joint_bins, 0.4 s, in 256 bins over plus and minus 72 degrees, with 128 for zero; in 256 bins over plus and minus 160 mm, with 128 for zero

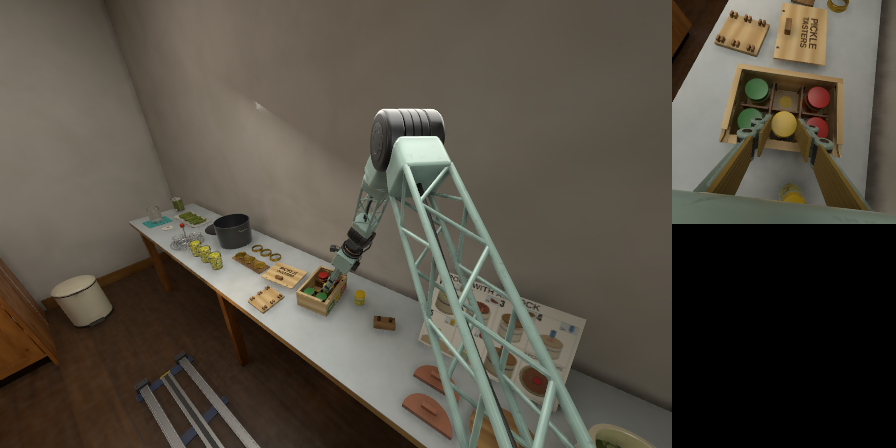R joints -8 51 98 52 26 -101, 903 236 91, 19 37 -91, 89 -45 0, 48. Torso joints 150. Base. Head 0 27. Camera 72 210 830, 89 0 -45, 0 -100 0

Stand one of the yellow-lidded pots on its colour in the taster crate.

128 129 128 130 127 126 57 128 128 128 128 128 128
